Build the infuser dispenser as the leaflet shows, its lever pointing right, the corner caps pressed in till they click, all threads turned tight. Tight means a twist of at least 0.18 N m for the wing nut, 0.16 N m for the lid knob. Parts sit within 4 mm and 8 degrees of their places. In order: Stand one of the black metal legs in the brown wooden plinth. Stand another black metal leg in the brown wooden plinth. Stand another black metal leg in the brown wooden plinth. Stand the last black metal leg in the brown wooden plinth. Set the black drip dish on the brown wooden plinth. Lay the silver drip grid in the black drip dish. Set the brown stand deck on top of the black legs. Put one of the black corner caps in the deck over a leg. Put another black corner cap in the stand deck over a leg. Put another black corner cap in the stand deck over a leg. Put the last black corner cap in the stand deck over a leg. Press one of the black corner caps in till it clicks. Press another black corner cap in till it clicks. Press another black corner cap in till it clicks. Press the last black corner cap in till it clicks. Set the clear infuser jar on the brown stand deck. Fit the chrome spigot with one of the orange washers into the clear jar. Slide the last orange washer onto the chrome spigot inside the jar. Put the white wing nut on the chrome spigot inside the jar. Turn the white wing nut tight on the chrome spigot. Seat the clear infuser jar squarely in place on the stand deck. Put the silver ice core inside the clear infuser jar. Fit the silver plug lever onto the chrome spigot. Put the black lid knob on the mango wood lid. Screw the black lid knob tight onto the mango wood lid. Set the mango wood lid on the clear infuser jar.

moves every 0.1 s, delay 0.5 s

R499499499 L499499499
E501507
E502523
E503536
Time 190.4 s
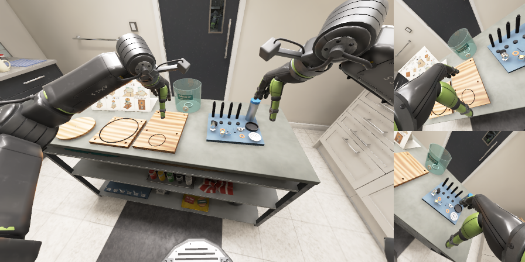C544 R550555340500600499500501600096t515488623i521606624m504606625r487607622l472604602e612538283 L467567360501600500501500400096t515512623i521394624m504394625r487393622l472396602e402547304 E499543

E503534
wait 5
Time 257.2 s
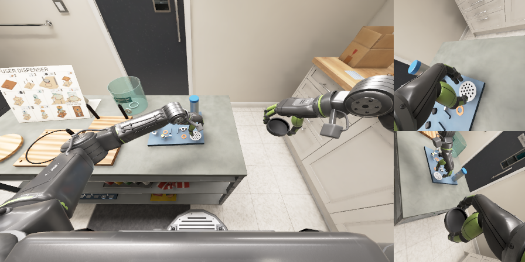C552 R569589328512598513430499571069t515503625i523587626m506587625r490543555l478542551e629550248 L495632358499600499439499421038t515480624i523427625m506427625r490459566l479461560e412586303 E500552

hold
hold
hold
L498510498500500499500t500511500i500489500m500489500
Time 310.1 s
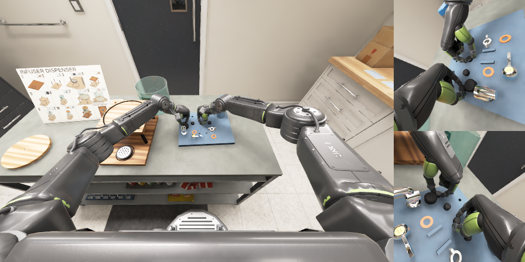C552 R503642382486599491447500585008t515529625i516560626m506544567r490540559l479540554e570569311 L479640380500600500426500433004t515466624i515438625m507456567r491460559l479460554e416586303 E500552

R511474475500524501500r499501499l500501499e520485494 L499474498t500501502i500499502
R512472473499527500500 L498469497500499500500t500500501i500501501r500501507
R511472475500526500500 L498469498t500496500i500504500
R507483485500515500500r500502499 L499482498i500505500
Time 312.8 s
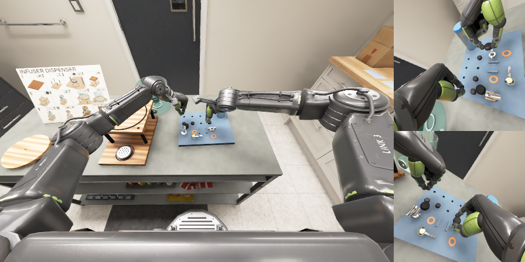C552 R510619367483599499498501600008t516529624i516560626m506545563r490543556l478541551e586552307 L478621380500600500427500432000t514461625i517450625m507456573r490459565l479461559e411578306 E500552

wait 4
L501504499
L501510499t500501499i499495501
L501513499500501500500t500510500i498485502m500500501
L501513499t500518499i498477501
L502513499t500517500i498475501r500500501
L501512499i499485499
L500507499i500496498
Lt501501500
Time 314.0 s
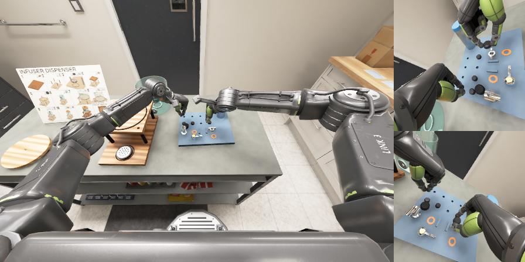C552 R510619367483599499498501600008t516529624i516560626m506545563r490543556l478541551e586552308 L478625380500600500426500432000t514463624i517447626m507456573r490459565l479461559e412579305 E500552

Li500502499
L501498499
L501500499t500499500
L500508499501501499500
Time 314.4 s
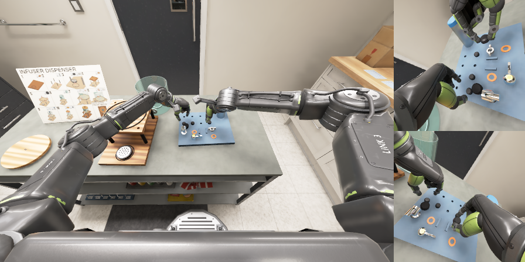C552 R510619367483599499498501600008t516529624i516560626m506545563r490543556l478541551e586552307 L478630380500600500426499432024t514480624i515425627m507456574r490459566l479461559e413582305 E500552

L500517499t500499500i500501500
L500519499
L501516500
L500514499
L500511499
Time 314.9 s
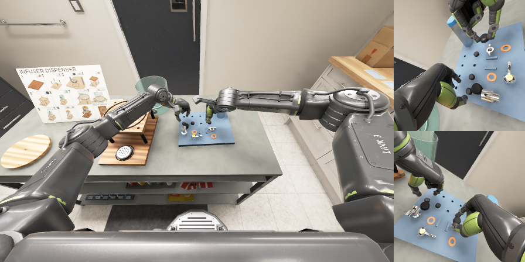C552 R510619367483599499498501600008t516529624i516560626m506545563r490543556l478541551e586552308 L479631380500600500426500433023t515479624i515427626m507456574r490459566l479461559e414582305 E500552

Rt500511497i502489496 L500505499
L500501498
hold
hold
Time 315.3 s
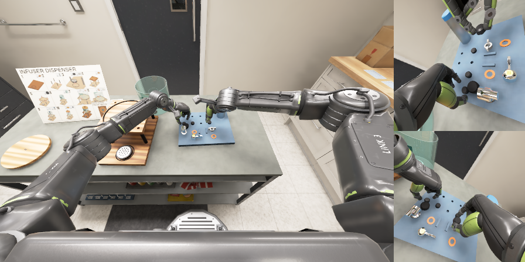C552 R511619367483599499498501600008t516529624i516560626m506545563r490543556l478541551e586552307 L479639381501600500426501433022t515479624i515427626m507456574r490459566l479461559e416586304 E500552

Lt500496500i500505500
hold
Lt500496500i500506500
Lt500496500i500506500
